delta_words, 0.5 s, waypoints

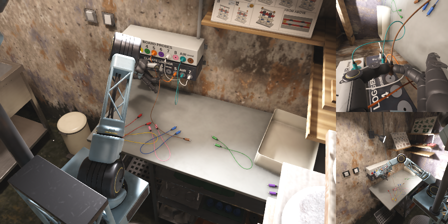R -52 992 1246, 90 40 -18, -38 91 15, 4, tips 0 -16 156, 30 102 174, 0 11 159, -30 95 176. Base. Camera 1239, -1 72 70, 100 2 0

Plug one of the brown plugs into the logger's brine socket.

R right 0 tipaway 0 close 4t500517490i500506496m500472480 B500500500
